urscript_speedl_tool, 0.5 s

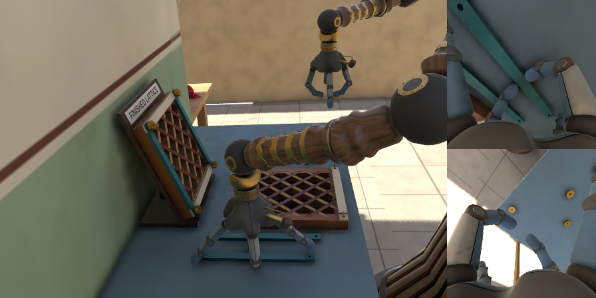R 357 544 1579, 0 100 0, -99 0 16, 32, tips 0 -26 162, 146 0 158, 0 26 163, -146 0 158. L 13 704 863, 3 100 0, 6 0 -100, 26, tips 0 23 163, 145 0 159, 0 -23 163, -146 0 157. Base. Camera 713, -4 42 91, 100 9 0

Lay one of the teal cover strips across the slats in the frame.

speedl(in_tool([0.000, 0.000, 0.000, 0.00, 0.00, 0.00]), a=5) # right
rq_move(212) # right
set_thumb([0.000, 0.000, 0.000]) # right
set_index([0.000, 0.000, 0.000]) # right
set_middle([0.000, 0.000, 0.000]) # right
set_ring([0.000, 0.000, 0.000]) # right
speedl(in_tool([0.001, -0.001, 0.013, 0.00, 0.00, 0.00]), a=5) # left
rq_move(248) # left
set_thumb([0.000, -0.009, -0.005]) # left
set_index([-0.005, 0.000, 0.002]) # left
set_middle([0.000, 0.012, -0.007]) # left
set_ring([0.006, 0.000, 0.006]) # left
set_base([0.000, 0.000, 0.000])
